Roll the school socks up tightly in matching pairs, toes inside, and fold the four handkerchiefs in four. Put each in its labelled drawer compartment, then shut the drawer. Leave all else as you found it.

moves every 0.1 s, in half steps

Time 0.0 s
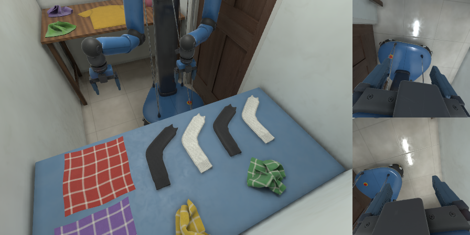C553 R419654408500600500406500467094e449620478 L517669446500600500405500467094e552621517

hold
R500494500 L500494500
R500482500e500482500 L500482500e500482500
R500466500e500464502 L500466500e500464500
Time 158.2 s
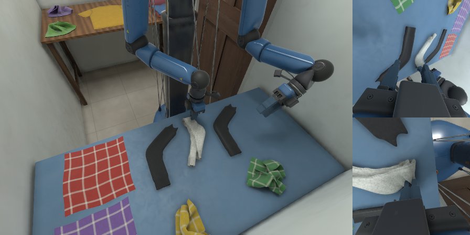C553 R525667376500600500466500594004e461599423 L589634358436574478430433475051e585599439

R522512494500494500500
R525514493500494500500
R521512496500492500500
R515510500498492499516
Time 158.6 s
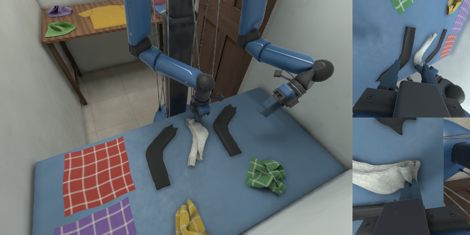C553 R530670375500600500461500592004e465600419 L589634358436574478430433475051e585599439

R504506506
R495500511501498498534
R493498512501496498500
R496494509500494500516
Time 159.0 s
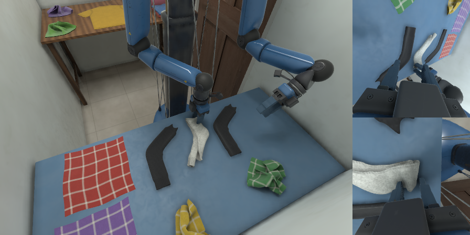C553 R530670377500600500458501591042e463599420 L589634358436574478430433475051e585599439

R498486506500490500500
R497476501500486500505 L500500500
R499468497500484500500
R497464497500484500504
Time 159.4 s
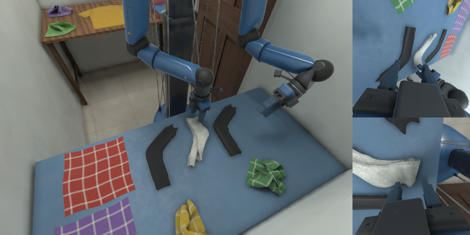C553 R529664377501600499449501586051e462599421 L589635358436574478430433475051e585599439

R496466498502484501500
R497468497501480503504
R498470495499478502500
R495472496500476500503
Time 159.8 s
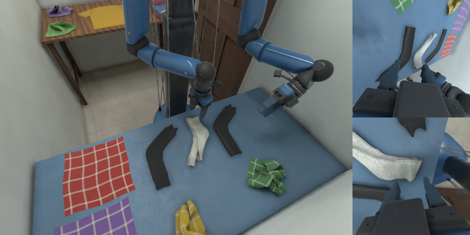C553 R529657376500600500436500577058e463599421 L589635358436574478430433475051e585599439

R495474496500478500500
R495476496500480500500
R495482496500484500500
R496488498500488500500
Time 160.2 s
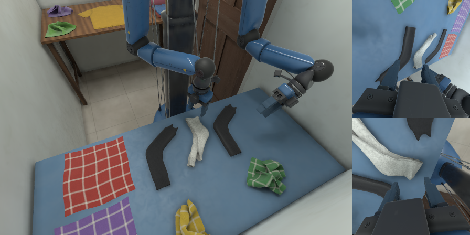C553 R528652375500600500425500567058e463599421 L589634358436574478430433475051e585599439

R498492499
hold
hold
hold
R504502491500504500500
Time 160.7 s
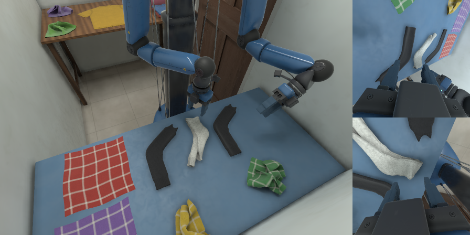C553 R527652375500600500424500566058e463599421 L589635358436574478430433475051e585599439

R508506482500510500494
R511510474500514500500
R513516469500518500487
R514520467500522500500
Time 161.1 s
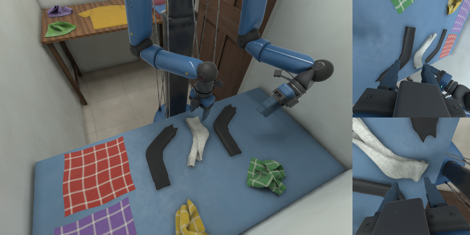C553 R530654370500600500432500573053e467600419 L589634358436574478430433475051e585599439

R514524467500524500486
R512526472500526500500
R508528475500526500497
R508532482500520500500
